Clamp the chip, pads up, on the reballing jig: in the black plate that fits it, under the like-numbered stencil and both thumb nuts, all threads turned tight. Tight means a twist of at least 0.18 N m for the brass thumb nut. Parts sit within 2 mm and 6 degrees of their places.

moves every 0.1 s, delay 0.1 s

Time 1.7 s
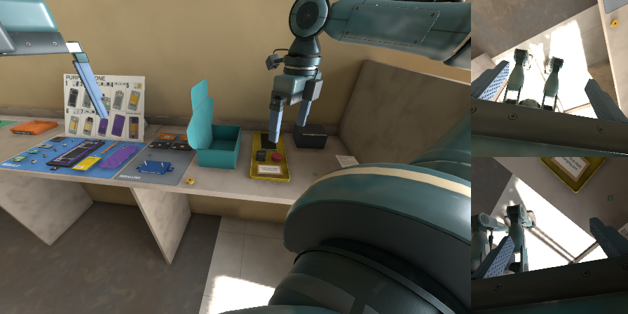C535 R532545339501600500573500569110e596502302 L439522298500600500573500568110e419482227 E456535

hold
E510502
E535506
E569513
E599518
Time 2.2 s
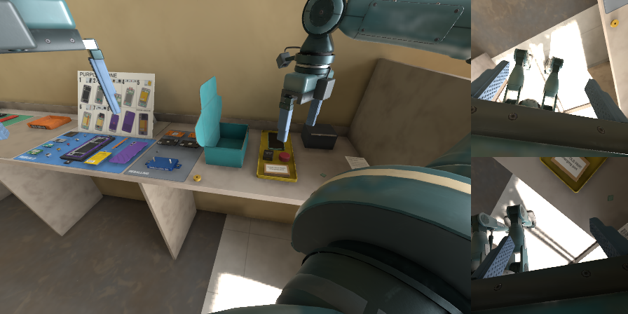C536 R541544336501600500578500563110e601502295 L445522303500600500578500562110e419482233 E461536

E613521
E609520
E585515
E551509
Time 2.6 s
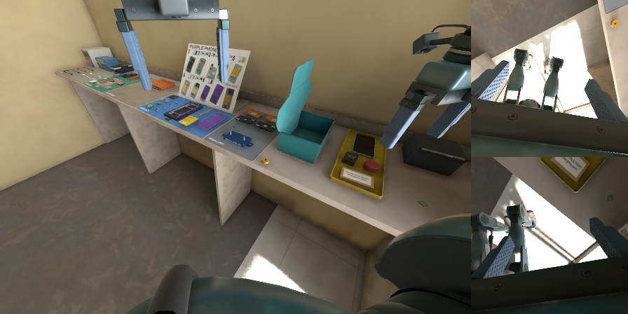C541 R587542307501600500598500522110e622500243 L486520320500600500598500521110e432479269 E487541

hold
hold
hold
hold
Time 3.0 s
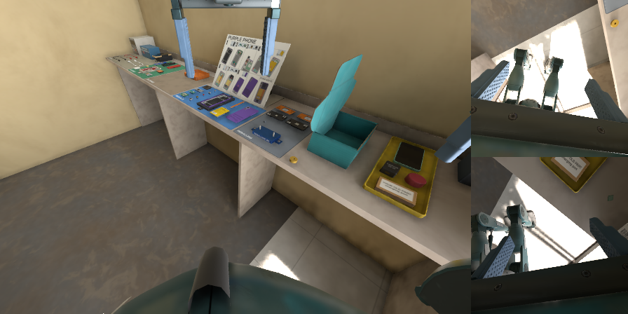C542 R596542296500600500600500509110e624499228 L497519321500600500600500509110e438479277 E494542

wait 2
B501501499
B504503494
B510507485
B517512474
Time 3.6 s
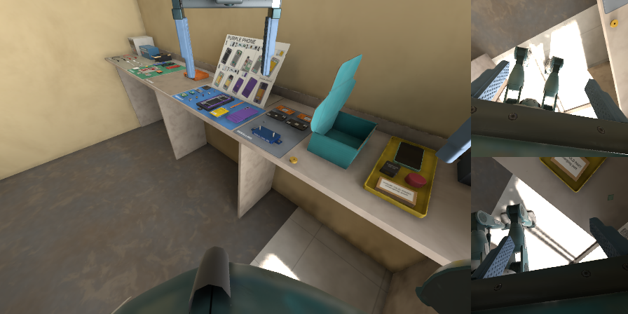C542 R596542296500600500600500509110e624499228 L498519321500600500600500509110e438479276 E494542

B524517465
B530520457
B536523449
B540526441
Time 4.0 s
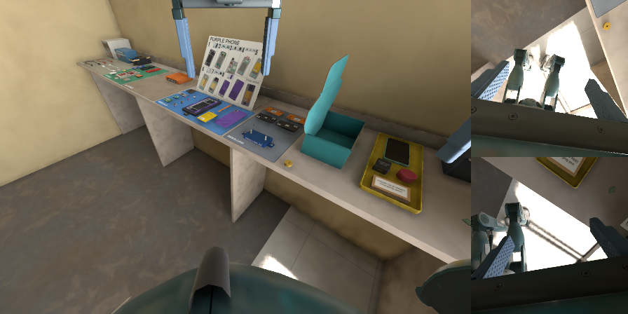C542 R597542296500600500600500509110e625499228 L498519321500600500600500509110e439479274 E494542

B544529435
B548531431
B551532427
B552533425
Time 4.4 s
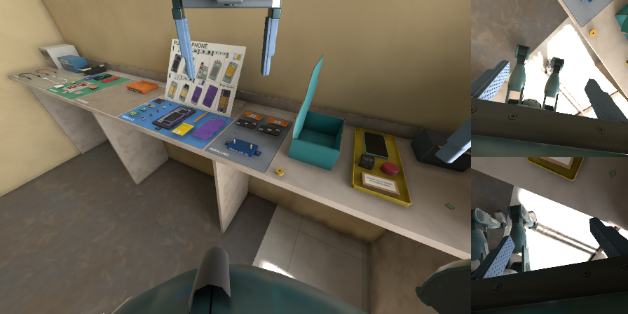C542 R597541296500600500600500509110e626499229 L498519321500600500600500509110e439479273 E494542

B553533423
B553533423
B552533425
B550532428
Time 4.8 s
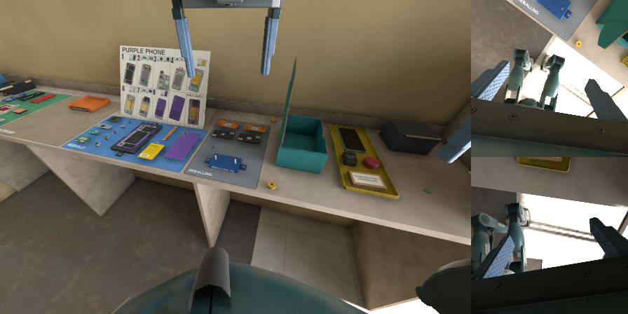C542 R597542296500600500600500509110e626499229 L498519321500600500600500509110e439479273 E494542

B547530431
B544528436
B540526443
B534523450
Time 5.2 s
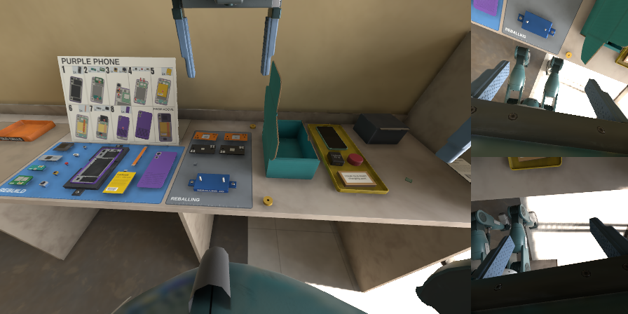C542 R597542296500600500600500509110e625499228 L498519321500600500600500509110e439479274 E494542

B528520457
B523516466
B517511476
B510507485
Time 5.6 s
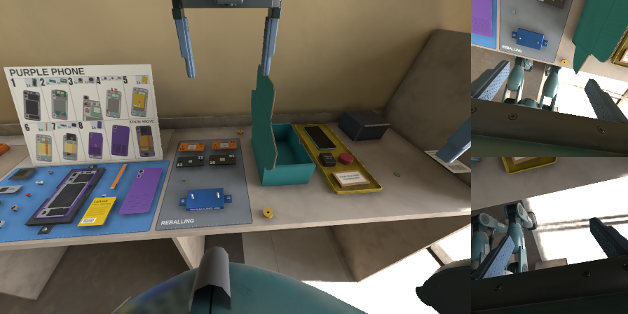C542 R597542296500600500600500509110e624499228 L498519321500600500600500509110e438479276 E494542

hold
hold
hold
hold
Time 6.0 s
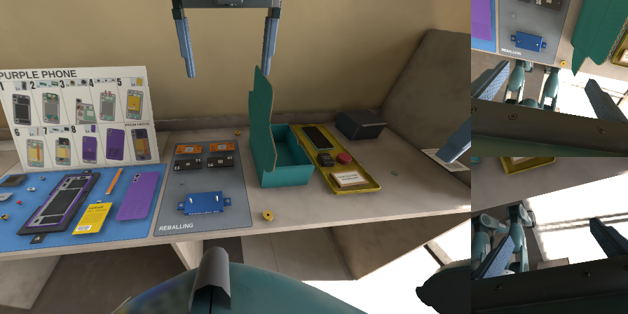C542 R597542296500600500600500509110e624499228 L498519321500600500600500509110e438479277 E494542

hold
hold
L496513505500500500487
L492527510
L488538514
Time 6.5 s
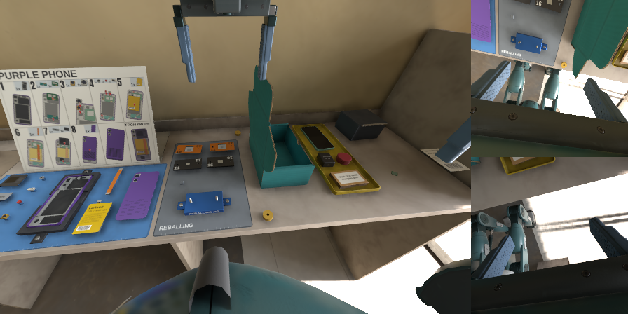C542 R596542296500600500600500509110e624499228 L496523323500600500600500509102e437480278 E494542

L487543515e487513511
L487545517e489514511
L489545517500501500500e492516513
L490545518e494519514
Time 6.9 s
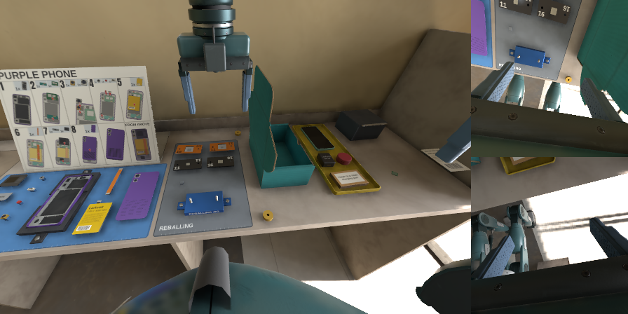C542 R597542296500600500600500509110e624499228 L491542329500600500600500509097e432485283 E494542

L492544519e498520514
L495544520e501522515
L497544521e504523516
L498545522e507525516
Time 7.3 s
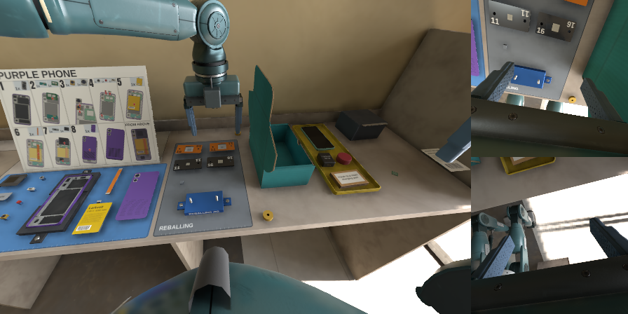C542 R597542296500600500600500509110e624499228 L488561338500600500600500508097e431494289 E494542

L499545522e510527515
L500544520500501500500e511528514
L500542518e510528513
L500536512e507522509
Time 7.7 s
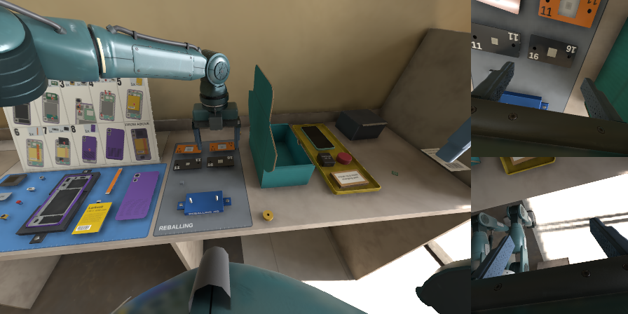C542 R596541296500600500600500509110e624499228 L488580347500600499600500507097e435506296 E494542

L500528505
L500515501
hold
hold
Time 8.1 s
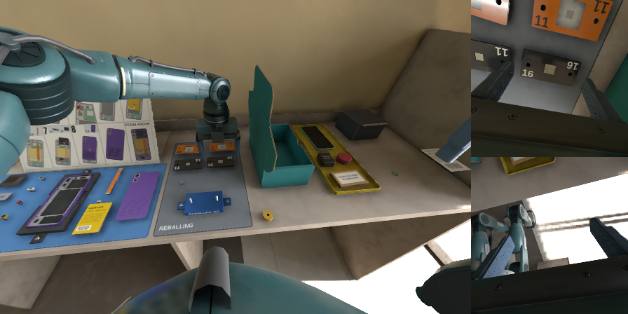C542 R597542296500600500600500509110e624499228 L488590349500600500600500507097e437514299 E494542

hold
hold
L501506500500501500500
L501512500
L501513500
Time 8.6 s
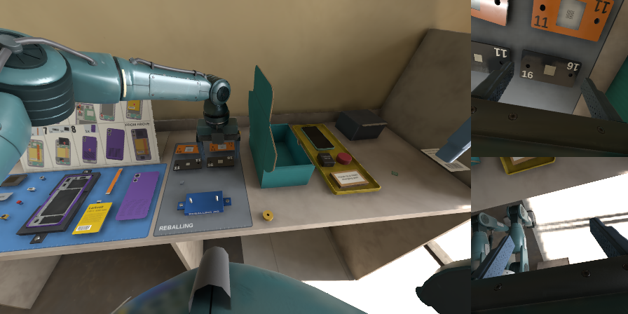C542 R597542296500600500600500509110e624499228 L488591349500600500600500507097e437514299 E494542

L500511500
L500508500
L500505500
hold
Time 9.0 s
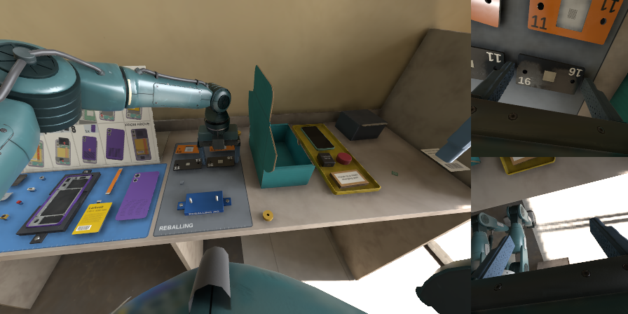C542 R597542296500600500600500509110e624499228 L488596349500600500600500506097e437517300 E494542

hold
L500500500500500500482
hold
hold
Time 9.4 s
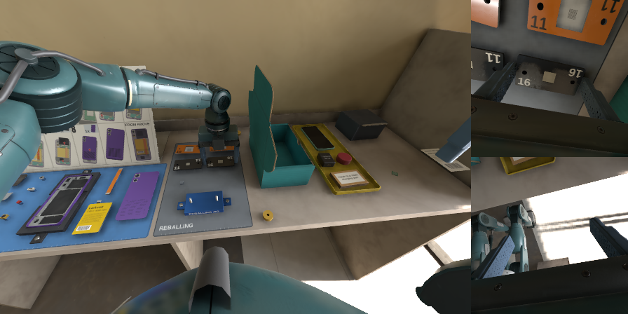C542 R597542296500600500600500509110e624499228 L488597349500600500600500506090e437517300 E494542

hold
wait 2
L500487499
L499474496e497482495
L495473483
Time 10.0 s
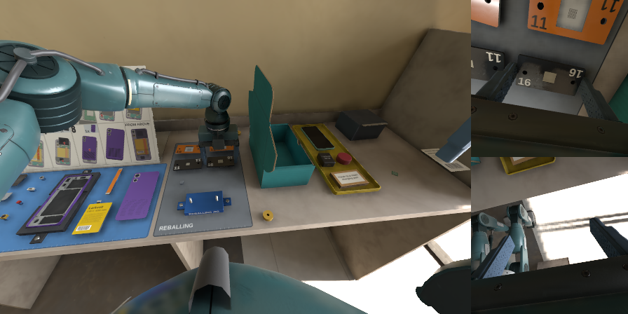C542 R597542296500600499600500509110e624499227 L488595349500600500600500506089e437516299 E494542

L491482469
L488491460500499500500
L487497456e475478485
L487499455499499500500e478479485
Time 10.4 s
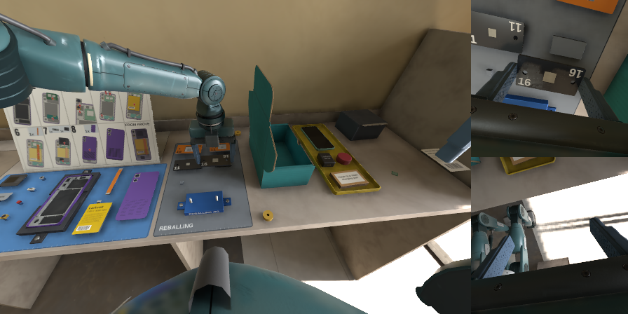C542 R597542296500600499600500509110e624499228 L485586338500600500600500507089e428505295 E494542

L488501458499499500500e480483486
L491506469
L494511481499499500500
L497508492
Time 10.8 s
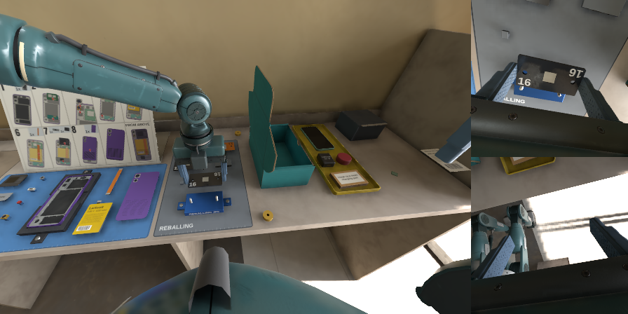C542 R597542296500600500600500509110e624499228 L479587321500600500600500508089e420499289 E494542

hold
hold
L501500490
L502500481
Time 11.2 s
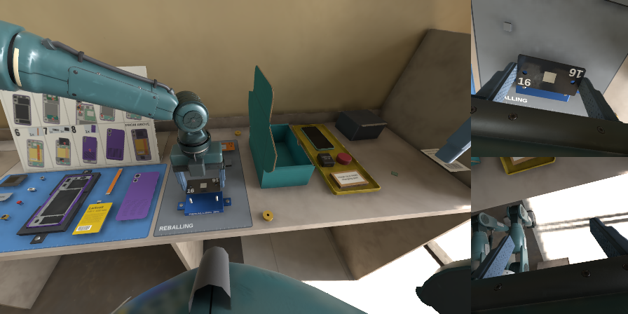C542 R597542296500600500600500509110e624499228 L479589318500600499600500509089e419499289 E494542

L502500481500500501500
L501500486500499501500
L501502492
L500503496
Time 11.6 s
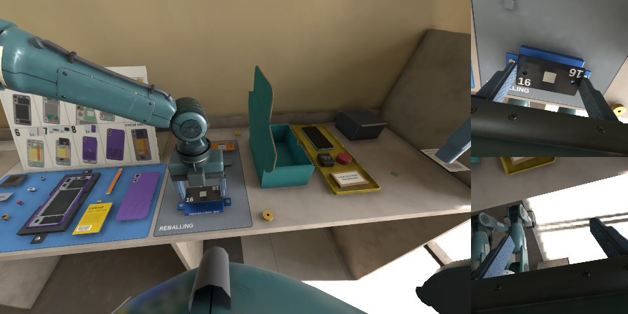C542 R597542296500600500600500509110e624499228 L479590311499600499600501509089e419497287 E494542

L500504499
L500504500
L500505500
L500506500e504500501
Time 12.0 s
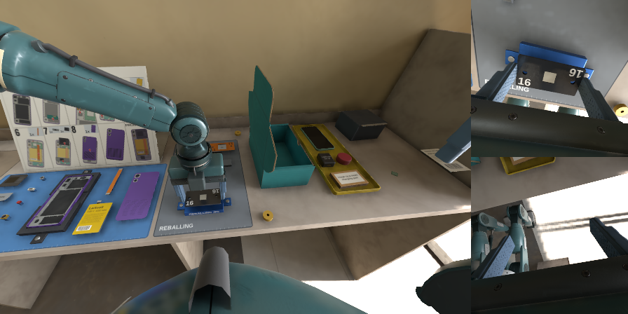C542 R597542296500600500600500509110e624499228 L479591310499600499600501510089e419497288 E494542

L500509499
L500510499
L500508499
L500505500
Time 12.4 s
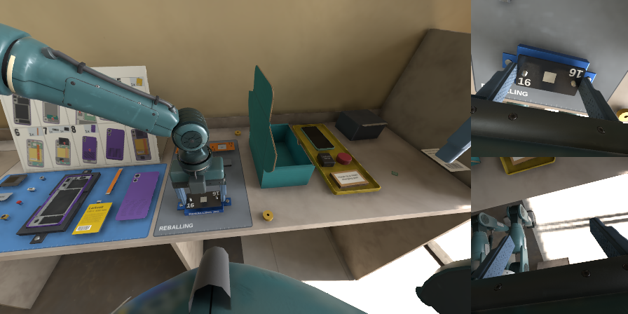C542 R596542296500600500600500509110e624499228 L479594310499600500600501509089e421498289 E494542

hold
hold
hold
L500502499500500501510
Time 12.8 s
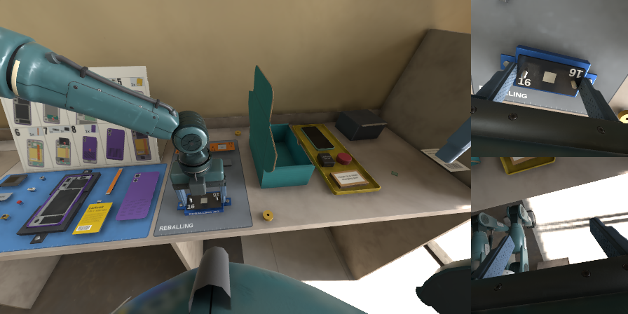C542 R597542296501600500600500509110e624499228 L479595310500600500600500509089e420498289 E494542

hold
hold
L501502500
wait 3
R502501501
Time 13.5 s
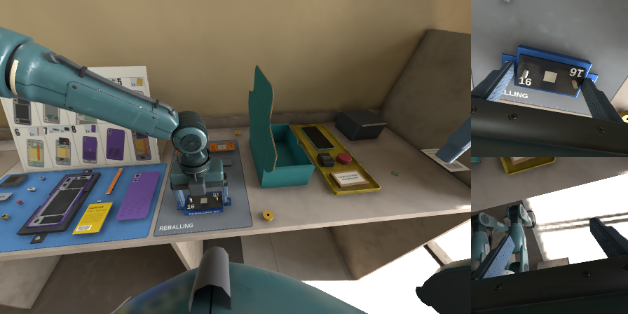C542 R597542296500600500600500509110e624499228 L479595310499600500600501509098e421498289 E494542

R504502501500500501500
R506502501501500502500
R508504501501500503500
R510505502502500504500
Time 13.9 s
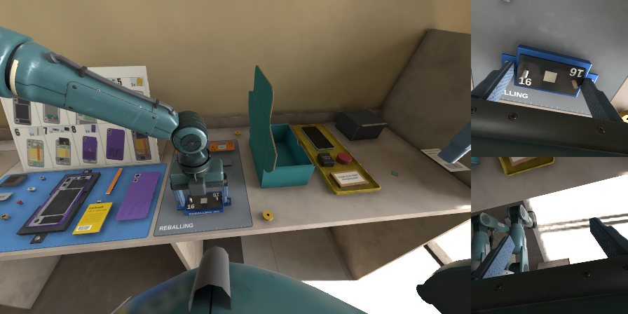C542 R598542296499600501600501509110e624500227 L479595310499600500600501509098e421498289 E494542

R512507503502499505500
R513508503502499505500e507517496
R513511504502499505500e508520497
R514513504502498505500e507520497
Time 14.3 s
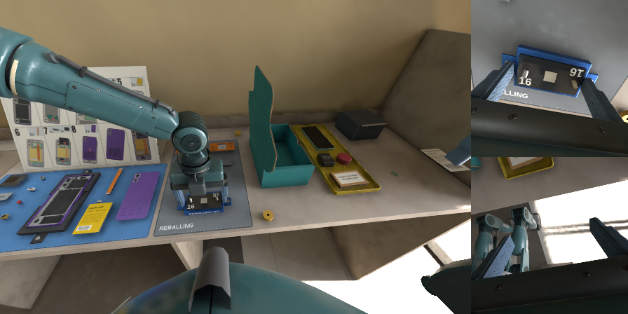C542 R604545297491600504599509510110e627506225 L479595310499600500600501509098e421498289 E494542

R514515505502497506500e507522498
R513517507503496506500e507523500
R511519509503495506500e507525503
R509521510502494506500e507526506
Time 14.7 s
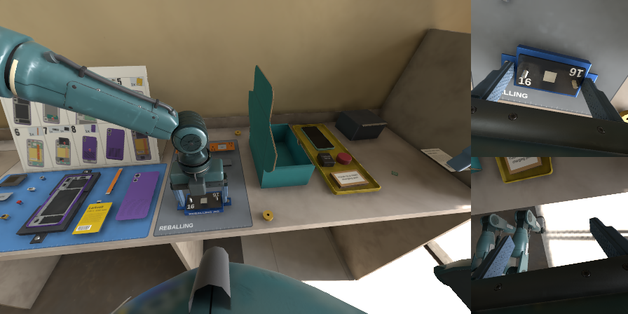C542 R609552300481598507597517516110e630516224 L479595310499600500600501509098e420498289 E494542

R507522511502493505500e506525509
R506522513502492504500e505523511
R504523515502491504500e504522514
R501523517502490503500e503519516
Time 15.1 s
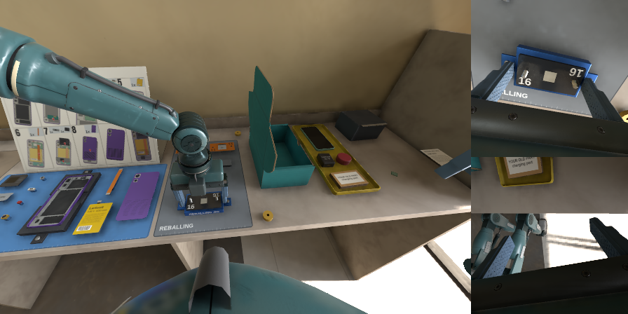C542 R612562305472596507593525527110e633527228 L479596310499600500600501509098e421498289 E494542

R499521518502489501500e502516518
R499519518502488500500e501514520 Le502502501
R499517519502488499500e501511520
R499515519502488498500e499507521 Le502501502
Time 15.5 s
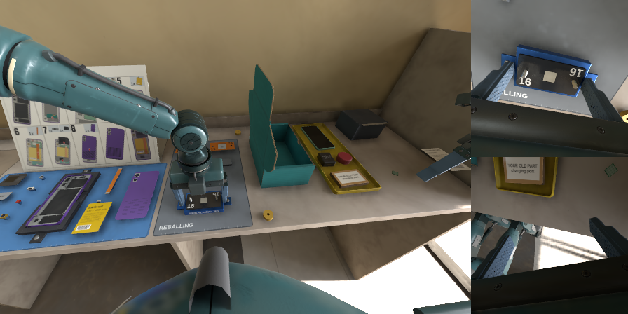C542 R612570312469595505586526544110e633534236 L479595310499600500600501509098e420498289 E494542

R499514518502487497500e499503521
R500510518502487495500e498499520
R502508517501489494500
R504504516501489494500
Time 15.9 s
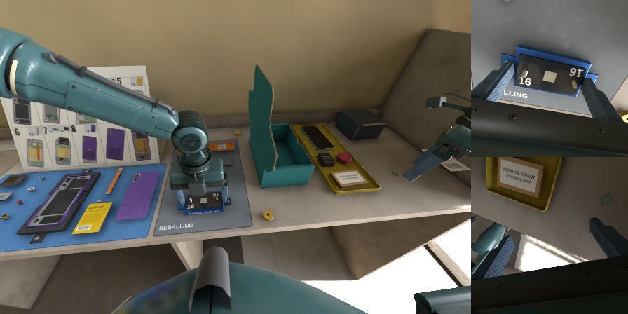C542 R612576320474596502578520560110e633535245 L479595310499600500600501509098e420498289 E494542

R507502515501490493500e497496517
R508500513501491492500e497489513 Le503499501
R509499512501492492500e496487511
R513495512502491491500e496485509
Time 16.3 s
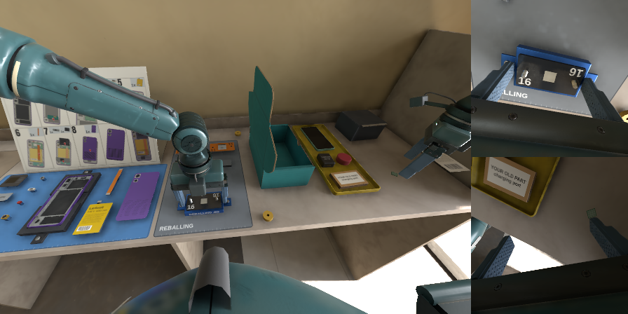C542 R614578326482598500570513570110e632534252 L479595310499600500600501509098e421498289 E494542

R515493511501491491500e496483509
R513494507500494492500e497488507
R511495505500496494500e498493504
R510495504500497495500e498492504
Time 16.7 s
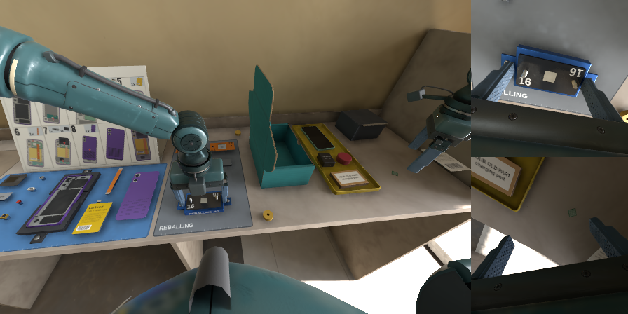C542 R619575330494600500563504578110e630528256 L479595310499600500600501509098e420498289 E494542

R509496504500497495500e498492503
R507497503500498496500e499496501
R504498501500499498500e500498499
R502499500
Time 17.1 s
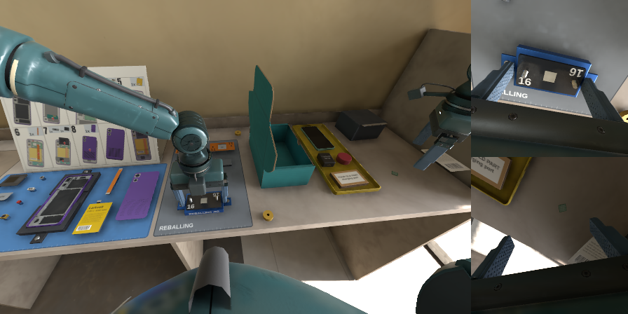C542 R623573331500600500560500580110e630526257 L479595310499600500600501509098e421498289 E494542

hold
hold
R504509504500500500460 L500488502
R508517508500500500460 L498475508
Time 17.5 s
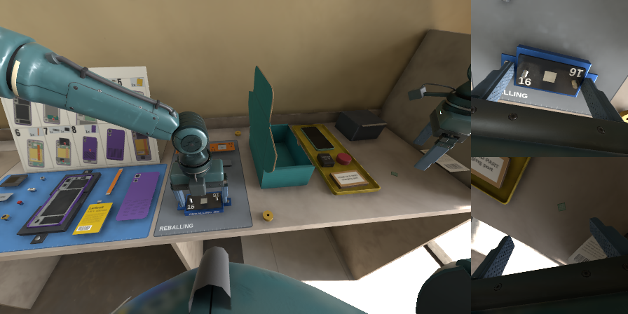C542 R623573332500600500560500580110e630525257 L479595310499600500600501509099e421498289 E494542

R509519509500500500460e498504508 L492477523
R508519508501500500460e499507506 L485488538500502500500
R508520508500500500460e499508505 L482496546
R508520508500500500460 L482499547500502500500
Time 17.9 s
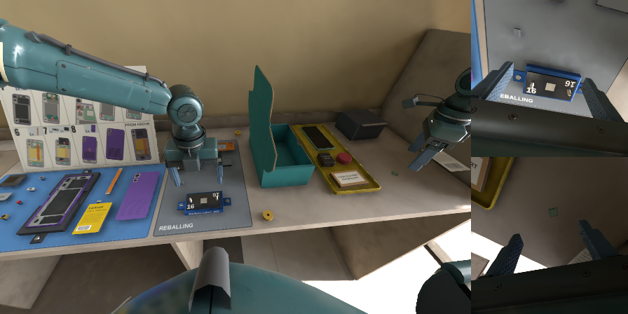C542 R627581335500600500560500580077e629526260 L475587322499600500600501508099e417498288 E494542

R506520506500499500460 L482501548500502500500
R504518504501500500460 L482501548500502500500e507517510
R502516502501500500466 L482500548500502500500e511517511
R501515500 L483500547501502500500e513520513
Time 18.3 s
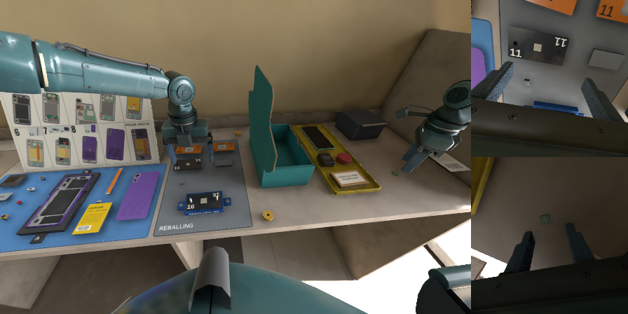C542 R629590337500600500560500580041e628528263 L467587343499600499600501505099e417506292 E494542

R500509500 L482500547501502500500e516521513
R500503500 L483502545501502500500
L488508533501502501500
L493514519
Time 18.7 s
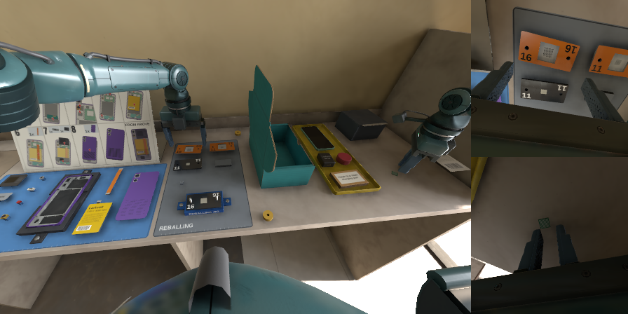C542 R629593337500600501560500580020e628529263 L461587361500600499600500502099e424515297 E494542

L497510508
L499504503
hold
hold
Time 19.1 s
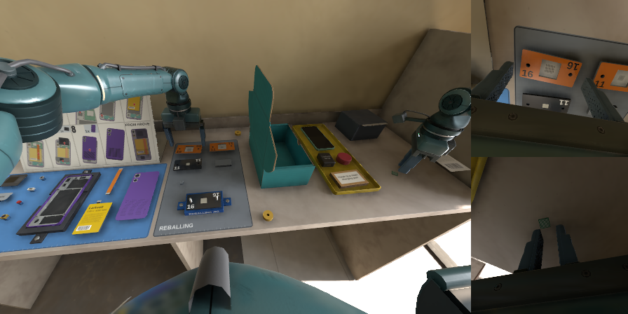C542 R629593337500600501560500580020e628529263 L459591366499600500600501501099e428521299 E494542

R495504500499500500500
R492509499499501500500
R493511499
R497511499
